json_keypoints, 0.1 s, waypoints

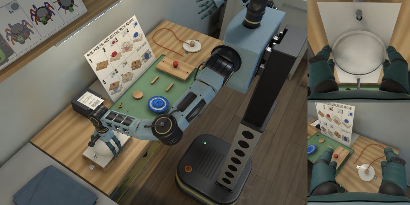R 417 -350 299, 69 46 -56, 52 -85 -5, 112, tips 19 -66 131, 19 66 131, -19 66 131, -19 -66 131. L 413 522 37, 0 0 -100, 100 1 0, 112, tips 19 70 129, 19 -69 129, -19 -69 129, -19 70 129. Base. Camera -142 972 1141, 36 -54 -76, -83 -55 0
{"right": {"points": [333.6, -404.7, 365.8, 382.1, -293.6, 302.3, 451.1, -405.6, 295.5], "thumb": [18.6, -65.9, 131.1], "index": [18.6, 65.7, 131.2], "middle": [-18.6, 65.7, 131.2], "ring": [-18.6, -65.7, 131.2]}, "left": {"points": [412.9, 521.7, 157.4, 478.8, 522.1, 37.4, 347.1, 521.4, 37.4], "thumb": [18.8, 69.5, 128.8], "index": [18.6, -68.9, 129.1], "middle": [-18.6, -68.8, 129.3], "ring": [-18.6, 69.7, 128.8]}, "base": [0.0, 0.0, 0.000]}

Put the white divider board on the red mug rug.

{"right": {"points": [333.9, -406.0, 365.3, 381.7, -294.5, 302.0, 451.5, -405.9, 295.3]}, "left": {"points": [412.8, 521.2, 156.6, 478.9, 521.9, 36.7, 347.2, 521.3, 36.5], "thumb": [18.8, 78.3, 123.6], "index": [18.6, -77.1, 123.8], "middle": [-18.6, -78.0, 123.9], "ring": [-18.6, 77.4, 123.6]}, "base": [0.1, 0.3, -0.001]}
